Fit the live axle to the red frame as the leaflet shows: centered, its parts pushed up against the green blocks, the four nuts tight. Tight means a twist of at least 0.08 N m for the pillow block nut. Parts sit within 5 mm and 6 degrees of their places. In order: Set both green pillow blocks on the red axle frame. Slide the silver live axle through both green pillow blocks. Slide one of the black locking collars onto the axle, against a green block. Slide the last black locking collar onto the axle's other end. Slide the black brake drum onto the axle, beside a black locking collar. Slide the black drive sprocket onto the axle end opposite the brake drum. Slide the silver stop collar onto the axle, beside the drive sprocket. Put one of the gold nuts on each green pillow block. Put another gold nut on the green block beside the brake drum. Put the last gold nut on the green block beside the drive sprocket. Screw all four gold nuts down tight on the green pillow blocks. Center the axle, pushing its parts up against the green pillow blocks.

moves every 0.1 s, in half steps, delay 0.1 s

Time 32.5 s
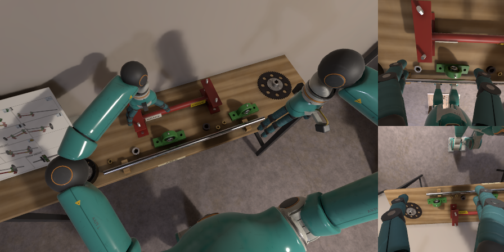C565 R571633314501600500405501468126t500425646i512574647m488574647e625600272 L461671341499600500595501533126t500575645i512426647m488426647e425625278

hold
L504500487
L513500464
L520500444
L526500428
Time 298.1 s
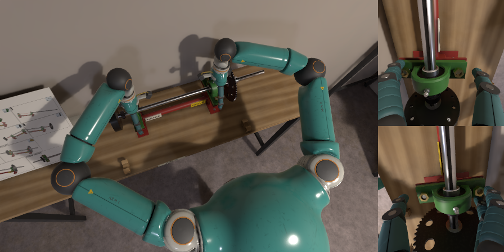C565 R529683375500600501472499596126t500425646i512586641m488573647e603637364 L448684347500600501529501404126t500573646i512424646m488414641e422638278

R507498535i500485506m500502500e499494498 L510498533i500499500m500516506
R490498537i500494503e484496499 L490498537t500501500i500497500m500510504
R477500530i500499500m500502499e473502500 L477500530
R471504522i500504499e464504501 L470502520m500502501
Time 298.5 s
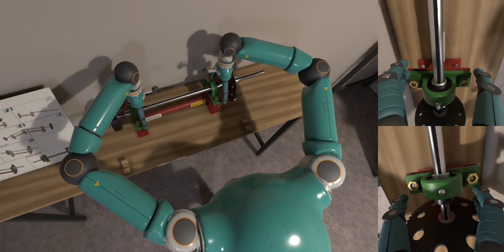C565 R532682381500600500473500596126t500425646i512569649m488574647e604637364 L451684354500600500527500404126t500575645i512427647m488431648e426638285

R467504515i500504499 L468504512m500498499
R468504508i500504499 L468504508m500494498
R461502507t500504502i500502499 L461504507t500495502
R460500501t500508503 L457502500t500491504
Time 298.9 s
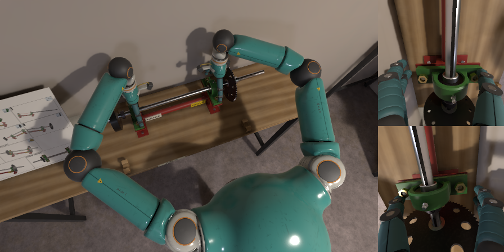C565 R527683384501600499472501596126t500418643i512573647m488574646e597638364 L447684356500600499528499404126t500582642i512426647m488431648e426639286

R464500492t500514506 L461504491t500486506m500498499
R481502481t500515506 L481504481t500484507
R499498467t500511504 L501498468t500489504
R512498462 L512500462t500492503
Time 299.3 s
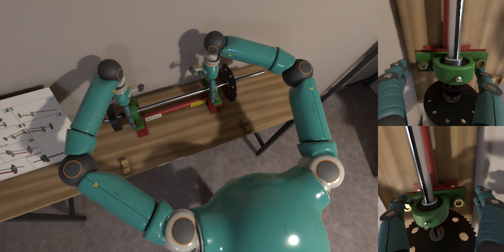C565 R520683382500600499473501596126t500425645i512574647m488574646e592637363 L439684354500600499527499404126t500575645i512426647m488427647e424639283

R517500468 L517502468
R522500482t500500501 L524504481t500499501
R528502490t500497499 L530506489t500501500
R531502491t500495498m500495502 L533504490t500504499i500505501
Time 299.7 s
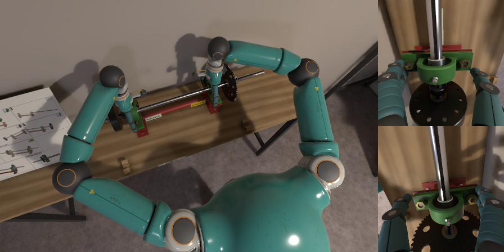C565 R524682376500600500473500596126t500431648i512575646m488578645e599637364 L444684348500600500527500404126t500569648i512422645m488425646e422639278

R534502491t500495498m500495503 L534504491t500505498i500506502
R538502498i500492504m500495503 L538502498t500505498i500507502
R539502509i500487506m500496502 L542500507i500507503m500510505e512496523
R527502522t500499500i500483508m500498501 L531500520i500505502m500515507e517492527
